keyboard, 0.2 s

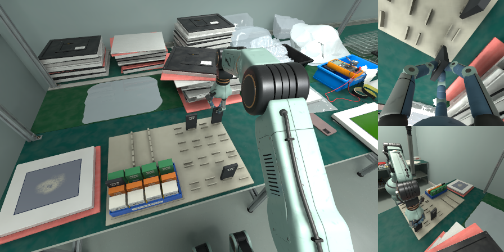R 142 573 610, 0 100 -4, -27 3 96, 10, tips 0 -15 147, 9 7 146, -10 7 146. Base. Camera 1437, 0 75 66, 100 0 0

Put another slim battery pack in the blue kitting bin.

> a2 r23 s2 k1 x10 index 1 0 0
